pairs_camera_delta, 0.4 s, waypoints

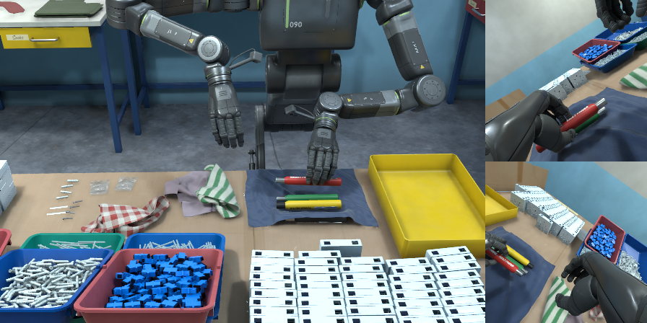R -14 -59 1285, 16 85 50, 11 49 -87, 30, tips 15 24 124, 21 69 125, 4 69 125, -13 70 121, -28 72 109. L 178 44 1336, -18 98 5, 9 -4 100, 17, tips 15 -29 124, 21 -62 126, 4 -61 126, -13 -59 122, -28 -58 110. Base. Camera 808, -1 -85 -53

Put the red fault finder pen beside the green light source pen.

R: position x=+0 y=+0 z=+0 rotation rx=+0.0 ry=+0.0 rz=+0.1 grip=-1 thumb thumb_x=+0 thumb_y=-1 thumb_z=+0 middle middle_x=+0 middle_y=+1 middle_z=+0 ring ring_x=+0 ring_y=+0 ring_z=+0 little little_x=+0 little_y=+0 little_z=+0 | L: position x=-5 y=+22 z=+11 rotation rx=+0.0 ry=+0.0 rz=+0.1 grip=-15 thumb thumb_x=-1 thumb_y=-14 thumb_z=-4 index index_x=+0 index_y=+7 index_z=-2 middle middle_x=+0 middle_y=+4 middle_z=-2 ring ring_x=+0 ring_y=+2 ring_z=-1 little little_x=+0 little_y=-1 little_z=+0 | base forward=+0 left=+0 turn_left=+0.0
